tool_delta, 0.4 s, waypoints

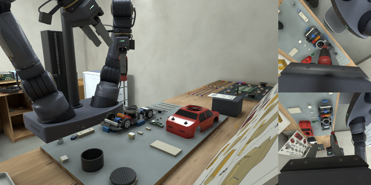R -111 -26 570, 44 74 50, -75 0 66, 48. L -62 75 713, 0 100 0, -4 0 100, 29. Base. Camera 298, 0 23 97, 100 1 0

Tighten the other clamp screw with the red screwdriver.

R500500500500500500500 L498500500500500393471 B500500500
